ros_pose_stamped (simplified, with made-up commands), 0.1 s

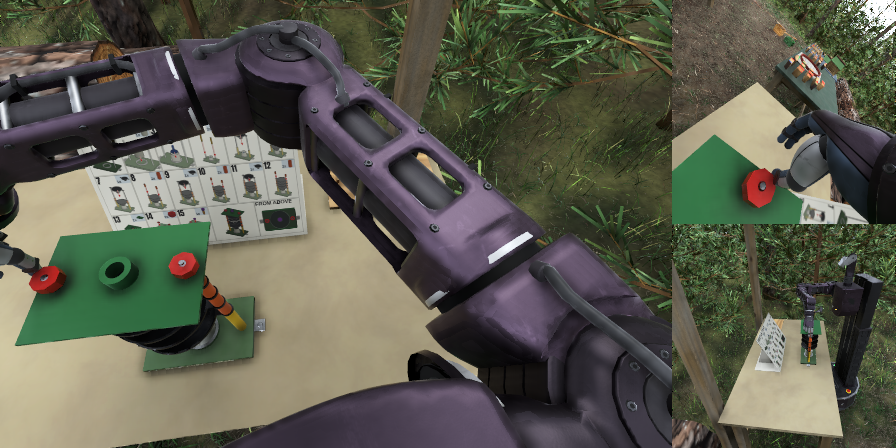R 395 273 292, 0 0 -100, 26 97 0, 34, tips 7 20 103, 20 66 105, 5 66 105, -8 34 55, -18 33 50. Base. Camera 116 -26 630, 51 -20 -84, -37 -93 0
pose: {position: {x: 0.3947, y: 0.2728, z: 0.2918}, orientation: {x: 0.132, y: 0.991, z: -0.001, w: 0.001}}
gripper: {position: 0.0336}
thumb: {thumb_x: 0.0068, thumb_y: 0.0197, thumb_z: 0.1031}
index: {index_x: 0.0201, index_y: 0.0658, index_z: 0.1054}
middle: {middle_x: 0.0054, middle_y: 0.0659, middle_z: 0.1050}
ring: {ring_x: -0.0081, ring_y: 0.0342, ring_z: 0.0552}
little: {little_x: -0.0177, little_y: 0.0327, little_z: 0.0500}
base: {forward: 0.0000, left: 0.0000, turn_left: 0.000}

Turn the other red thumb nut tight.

pose: {position: {x: 0.3981, y: 0.2599, z: 0.2914}, orientation: {x: 0.131, y: 0.991, z: 0.001, w: 0.002}}
gripper: {position: 0.0406}
thumb: {thumb_x: 0.0048, thumb_y: 0.0117, thumb_z: 0.1041}
index: {index_x: 0.0207, index_y: 0.0664, index_z: 0.1053}
middle: {middle_x: 0.0055, middle_y: 0.0660, middle_z: 0.1050}
little: {little_x: -0.0176, little_y: 0.0327, little_z: 0.0501}
base: {forward: -0.0001, left: 0.0002, turn_left: 0.001}
